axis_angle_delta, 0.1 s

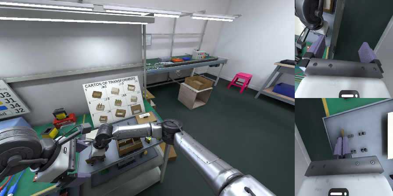R 617 -33 57, 20 50 -84, 93 -38 0, 2. L 485 -9 253, -4 -41 -91, -97 24 -6, 94. Base. Camera 225 -61 609, 61 -57 -55, -69 -73 0

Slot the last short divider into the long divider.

right position: 0.0 0.0 0.8; gripper: 0.3
base: 0.0 0.0 0.0
